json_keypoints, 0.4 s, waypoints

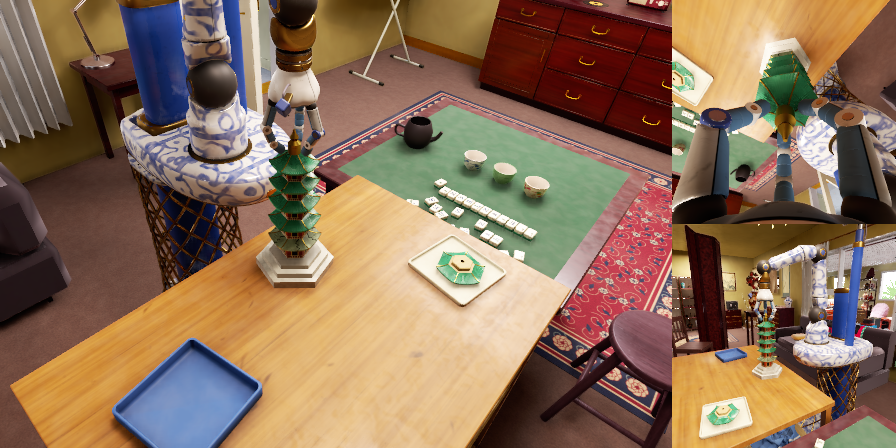R 385 -46 322, 0 0 -100, -99 -10 0, 38, tips 0 -26 146, 23 14 147, -24 14 146. Base. Camera 930 -557 757, -49 59 -64, 73 68 5
{"arm": {"points": [384.6, -46.4, 441.9, 413.7, -43.1, 322.0, 356.2, -49.0, 321.8], "thumb": [0.0, -26.5, 146.5], "index": [23.4, 13.5, 146.5], "middle": [-23.6, 13.6, 146.5]}, "base": [0.0, 0.0, 0.000]}

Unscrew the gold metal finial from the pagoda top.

{"arm": {"points": [383.2, -45.8, 442.7, 405.0, -43.2, 322.7, 361.7, -47.7, 322.6], "thumb": [0.0, -17.9, 146.5], "index": [16.9, 9.2, 146.5], "middle": [-17.0, 10.2, 146.5]}}
